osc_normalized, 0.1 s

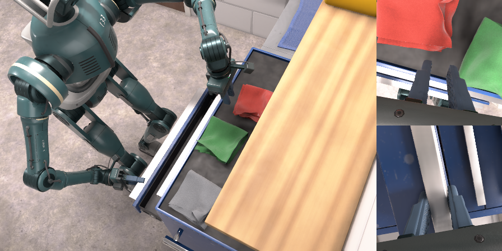R 319 -221 64, 94 33 0, 0 0 100, 24. L 579 52 474, 18 2 -98, 8 -100 -1, 22. Base. Camera 886 -516 1417, -34 38 -86, 86 49 -12

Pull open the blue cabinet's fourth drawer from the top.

[-0.056, 0.000, 0.006, -0.012, -0.007, 0.005, 0.99, 0.000, 0.000, 0.000, 0.000, 0.000, 0.000, 0.60, 0.000, 0.000, 0.000]
